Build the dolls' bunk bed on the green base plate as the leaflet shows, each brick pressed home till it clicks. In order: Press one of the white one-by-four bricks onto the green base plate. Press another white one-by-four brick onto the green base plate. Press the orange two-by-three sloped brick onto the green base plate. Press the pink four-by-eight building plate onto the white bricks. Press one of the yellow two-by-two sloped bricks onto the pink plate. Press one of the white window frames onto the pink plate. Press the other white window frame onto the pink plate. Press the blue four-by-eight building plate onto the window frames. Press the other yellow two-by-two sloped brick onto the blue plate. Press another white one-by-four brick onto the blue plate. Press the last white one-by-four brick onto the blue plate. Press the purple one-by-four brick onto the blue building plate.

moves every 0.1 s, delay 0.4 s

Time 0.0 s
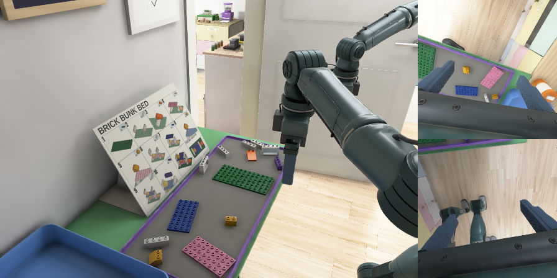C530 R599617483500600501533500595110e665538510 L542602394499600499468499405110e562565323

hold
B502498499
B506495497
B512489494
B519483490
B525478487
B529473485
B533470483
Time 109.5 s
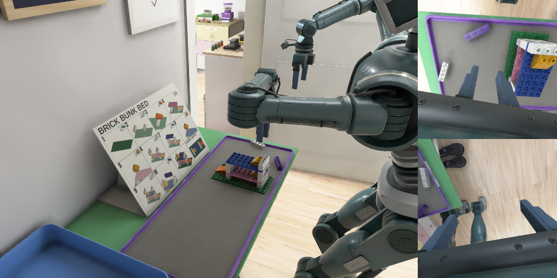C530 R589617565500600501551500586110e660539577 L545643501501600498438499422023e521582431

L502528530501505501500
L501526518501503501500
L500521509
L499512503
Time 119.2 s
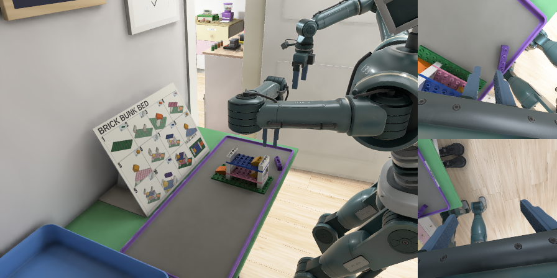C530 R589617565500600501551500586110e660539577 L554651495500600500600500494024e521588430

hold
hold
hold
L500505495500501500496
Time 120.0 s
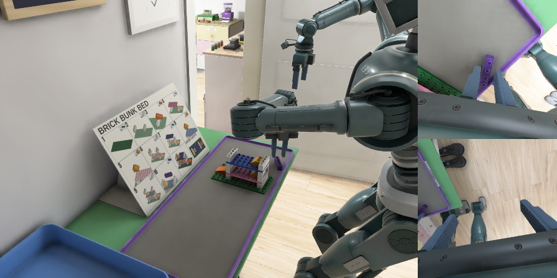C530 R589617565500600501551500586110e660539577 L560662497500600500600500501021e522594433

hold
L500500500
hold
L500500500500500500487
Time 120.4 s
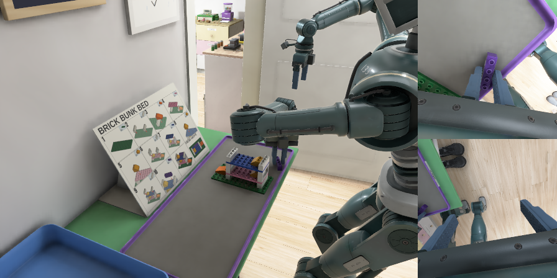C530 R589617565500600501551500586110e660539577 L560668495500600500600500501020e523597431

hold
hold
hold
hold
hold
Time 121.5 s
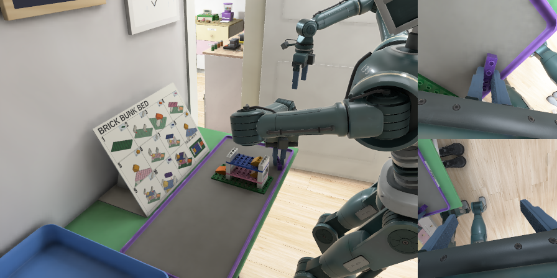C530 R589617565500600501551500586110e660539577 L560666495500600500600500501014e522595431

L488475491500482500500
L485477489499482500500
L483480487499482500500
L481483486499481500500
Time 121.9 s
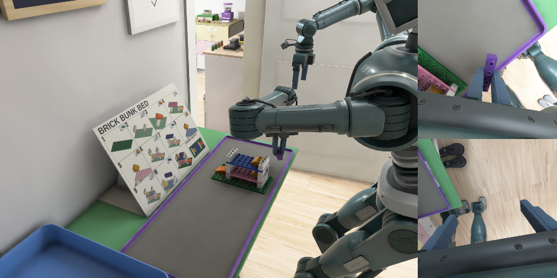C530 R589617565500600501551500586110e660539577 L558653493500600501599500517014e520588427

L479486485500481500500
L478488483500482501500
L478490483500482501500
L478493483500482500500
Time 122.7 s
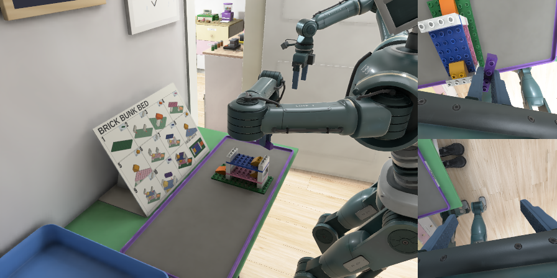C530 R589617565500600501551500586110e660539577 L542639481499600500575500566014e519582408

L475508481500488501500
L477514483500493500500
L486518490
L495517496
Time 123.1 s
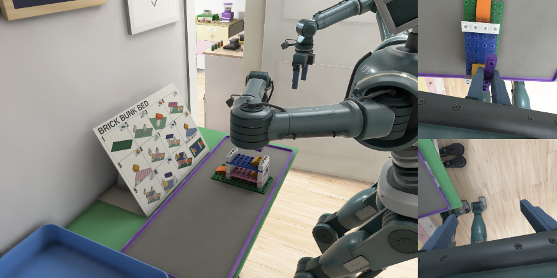C530 R589617565500600501551500586110e660539577 L531638473499600499554501584014e520582398

L500511500e500501500
hold
hold
hold
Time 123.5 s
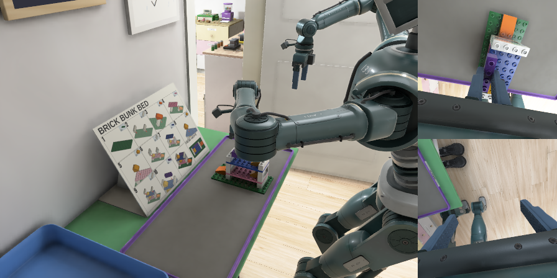C530 R589617565500600501551500586110e660539577 L523644468499600499546501589014e522585393

L500502502
L500503505
L500504505
L500503504
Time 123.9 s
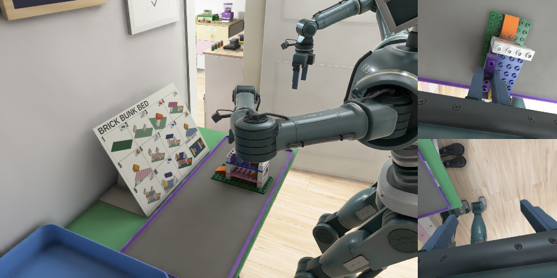C530 R589617565500600501551500586110e659538577 L523646468499600500547501588014e522584393

hold
hold
hold
L499500500
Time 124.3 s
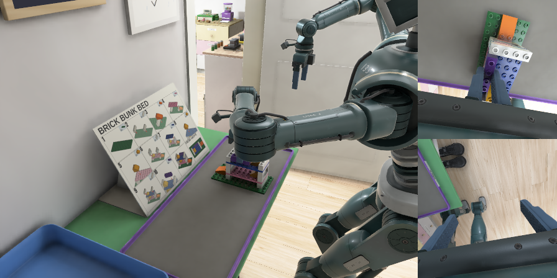C530 R589617565500600501551500586110e659538577 L523647470499600499547501588014e521585395

hold
hold
hold
L500501500
L500503500
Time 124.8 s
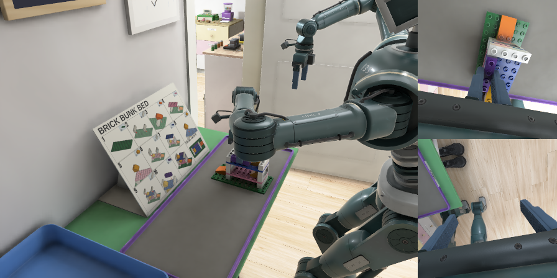C530 R589617565500600501551500586110e659538577 L523647470499600499547501588014e521585395

hold
hold
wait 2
L500504500
L500508500
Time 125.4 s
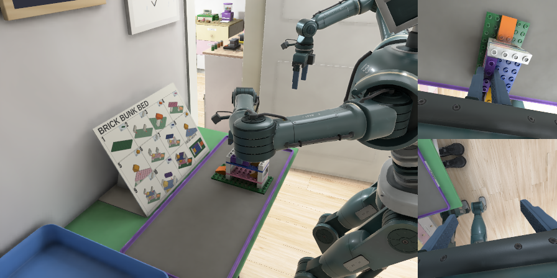C530 R589617565500600501551500586110e659538577 L523648470499600499547501588014e521585395

L500511500
L500513500
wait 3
L500506500
L500501500500500500510
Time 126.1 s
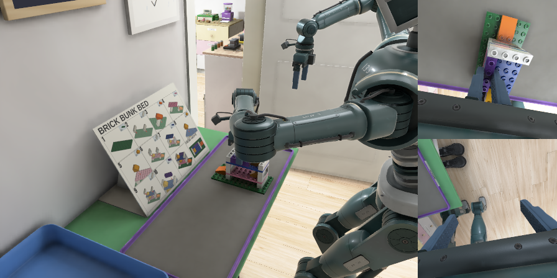C530 R589617565500600501551500586110e659538577 L523649470499600499547501588014e521586395

L500500500
hold
hold
hold
hold
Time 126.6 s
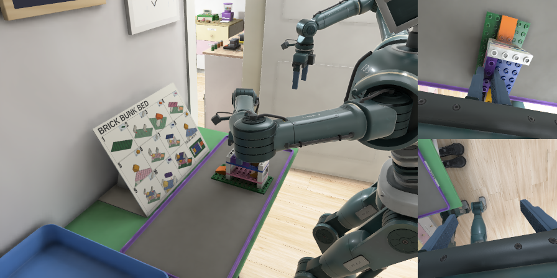C530 R589617565500600501551500586110e660538577 L523649470499600499547501588019e521586395

L500493500
L500486500
L500476500
L503469499500500500540
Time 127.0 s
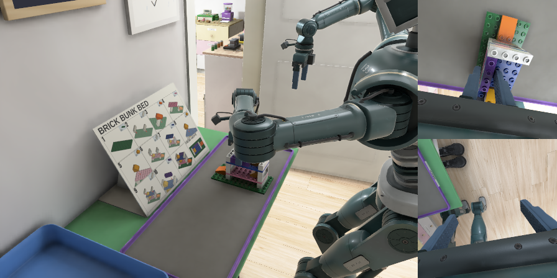C530 R589617565500600501551500586110e660538577 L523649470498600500547501588024e521586395

L510463494500500500540
L517461490500500500540
L519465489500500500536e504481491
L518472490e503486493
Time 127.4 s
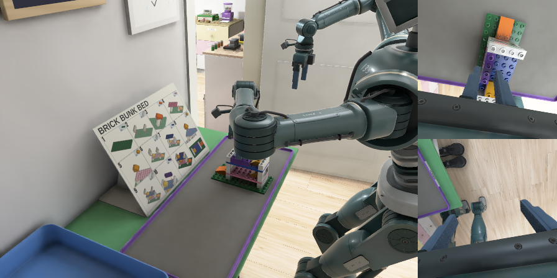C530 R589617565500600501551500586110e659538577 L524639470498600500547501588030e521582395

L515480492e502492495
L510486494e502492496
L505494496e502495498
L502497499
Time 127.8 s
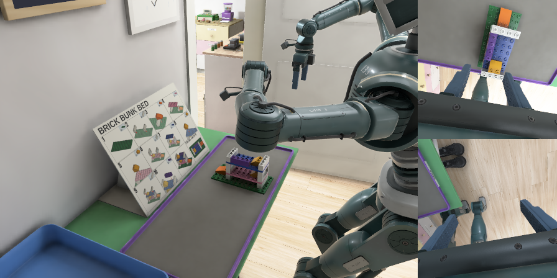C530 R589617565500600501551500586110e660539577 L531625465498600500547501589066e523576391

hold
hold
hold
hold
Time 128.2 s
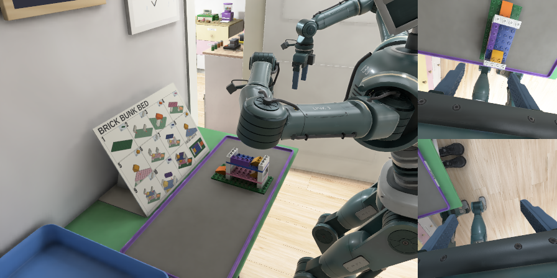C530 R589617565500600501551500586110e660539577 L534621463498600500546501589075e523573389

hold
hold
hold
hold
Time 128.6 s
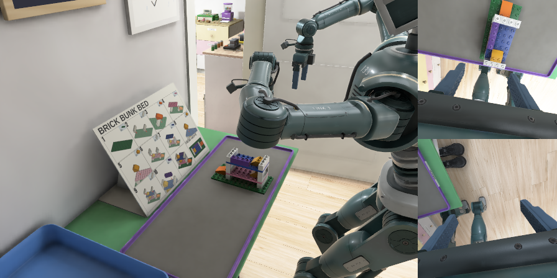C530 R589617565500600501551500586110e660539577 L534621463498600500547501589075e523573390

hold
hold
hold
hold
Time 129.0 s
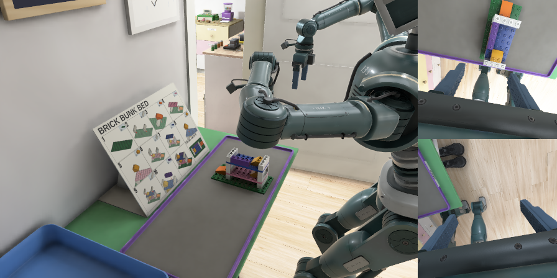C530 R589617565500600501551500586110e660539577 L534621463498600500547501589075e523573390

done
